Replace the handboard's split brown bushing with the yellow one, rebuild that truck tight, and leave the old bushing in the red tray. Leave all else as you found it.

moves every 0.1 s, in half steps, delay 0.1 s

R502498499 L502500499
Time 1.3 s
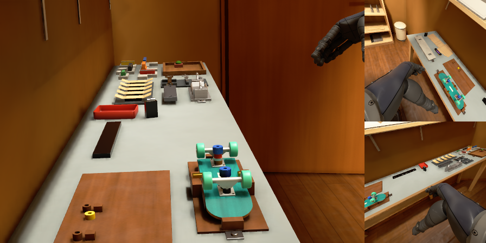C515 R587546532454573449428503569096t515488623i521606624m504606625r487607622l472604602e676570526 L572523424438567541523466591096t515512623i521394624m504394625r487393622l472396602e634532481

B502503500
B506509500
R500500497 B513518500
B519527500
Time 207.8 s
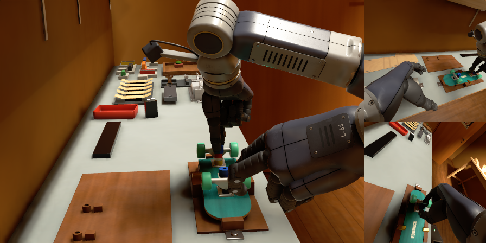C515 R515572464500600500514500599011t516529624i516566625m507545563r490542557l478541552e585546423 L529558383497571571600500504092t515507624i524400625m507400626r490460566l478461559e620568346

R501498502500392500500m499500506r500499506l501499505
R501498502500392500500t499499500m499501504
R501498502500392500500m500500502r500500504l501499504
R503498500500392500500m500500502r500500502e520528544
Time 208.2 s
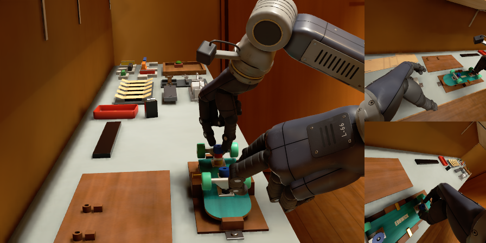C515 R515571464500600500436500577013t515528624i515567625m506544570r490540563l479539557e599558431 L529558383497571571600500504092t515507624i524400625m507400626r490460566l478461559e620568346

R503498500498392501500m500500502r500500502
R501498502497392500500
R501500502499392498500m500500502
R501502502500390500500
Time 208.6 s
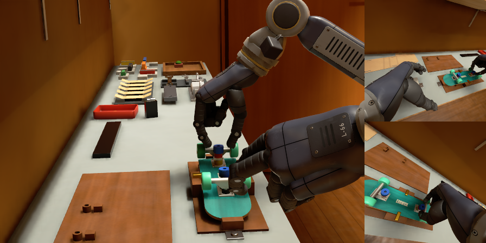C515 R515571464500600500400500505013t515527624i515567625m506544572r490540566l479539559e600563440 L529558383497571571600500504092t515507624i524400625m507400626r490460566l478461559e620568347

R501502502497390500500m500499501e423474524
R501502502497406500500m500499501
R501500502498430501500
R504500502500446500500
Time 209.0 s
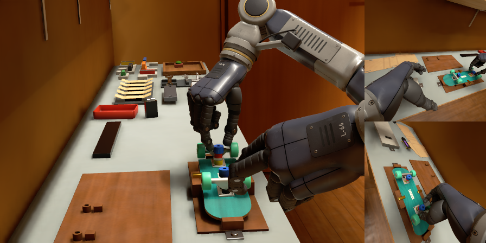C515 R515572464500600500427500432013t515527624i515567625m506544574r490540566l479539559e585558446 L529558383497571571600500504092t515507624i524400625m507400626r490460566l478461559e620568347

R503498500500450500500
R498496501500452500500e477494549
R498498501500460500500e495508583
R504502502499466498500e503510590
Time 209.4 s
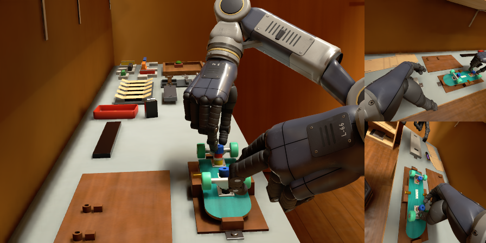C515 R515571464499600500460500409013t515527624i515567625m506543574r490540566l479539559e578556454 L529558383497571571600500504092t515507624i524400625m507400626r490460566l478461559e620568346

R506504500499466498500e501502578
R503502500500468500500e496494569
R502500499500468500500e493488562
R502498499500466500500e490484556
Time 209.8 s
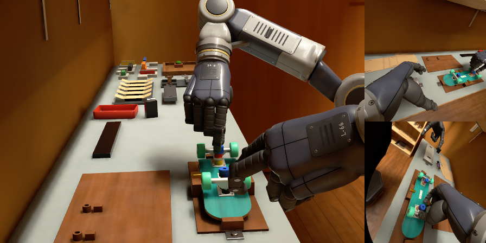C515 R515572464500600500485500401013t515527624i515567625m506543574r490540566l479539559e579556472 L529558383497571571600500504092t515507624i524400625m507400626r490460566l478461559e620568346

R502498499498456501500e484472564
R502500499498440501500e473454576
R502502499500428500500t500501500e463438577
R502502499500420500500t500505500i500496500e452420570
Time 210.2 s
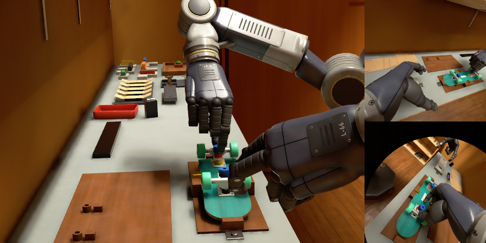C515 R515572464500600500521500402013t515527624i515567625m506543574r490540566l479539559e575550487 L529558383497571571600500504092t515507624i524400625m507400626r490460566l478461559e620567346

R503500500500412500500e444402554
R504500502499426498500t500504500i500496500e451412529
R504500499499464498500t500504500i500496500
Rt500502500i501496500
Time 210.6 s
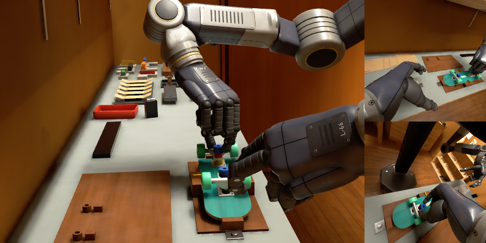C515 R515572464500600500573500431007t515531624i515563625m506543574r490540566l479539559e564531499 L529558383497571571600500504092t515507624i524400625m507400626r490460566l478461559e620568347

Rt500499500i501495500
Rt500504499i500498499
Rt501510497i501493497m500500498r500500498l500501499
R500500500500504500500t501513496i501492497m500500497r500500497l501500497
R503500500500540500500t501510497i501494498e524512524
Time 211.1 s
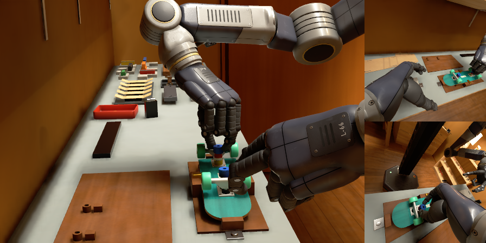C515 R515572464500600500575500434006t515531625i516561625m506543574r490540566l479539559e564530499 L529558383497571571600500504092t515507624i524400625m507400626r490460566l478461559e620568347

R503500500501584502500t500507498i500496499m500500497r500500497l501500497
R503500500500604500500i501495499m500500497r500500497
R503498500500608500500t502507498i501493498m500500497l500500498e583566526
R503498500500610500500t503509498i501491498m500500497r500500497l500500498 Le496502501
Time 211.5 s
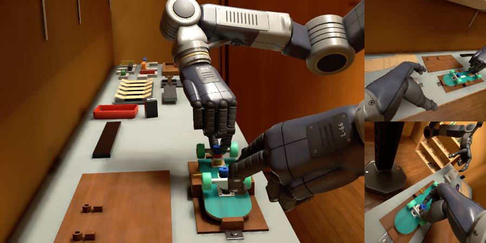C515 R515573464500600500532500405005t514533624i515561625m507544570r490540562l479539556e574538505 L529558383497571571600500504092t515507624i524400625m507400626r490460566l478461559e620567346

R503500500500608500500t503510498i501490497m500500497l500501498
R503500500500608500500t503511497i502488496m500500497r500501497l500501498
R502500499500608500500t503513496i502487496m500500497l500501498
R502500499500608500500t503513496m500500497
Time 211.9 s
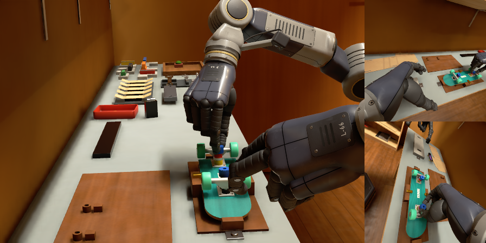C515 R515573464501600500451500413004t514533624i516561625m507544567r490540559l479540553e593552504 L529558383497571571600500504092t515507624i524400625m507400626r490460566l478461559e620568346

R502498499501608502500r500501499l500501499
R503498500501608502500m500501498l500501499
R503500500500608500500
R502500499502608499500i502487495r499501499l500501499e475504468
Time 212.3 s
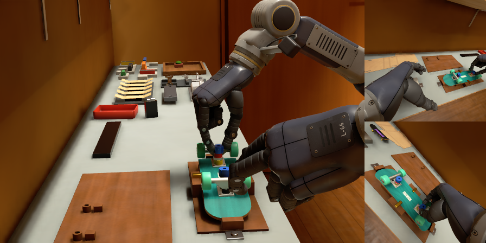C515 R515572464500600499402500478004t515533624i516561625m507544564r490541557l478541552e602562493 L529558383497571571600500504092t515507624i524400625m507400626r490460566l478461559e620568346

R502500499502608499500
R503500500502608499500
R503498500502606499500
R502498499503578500500
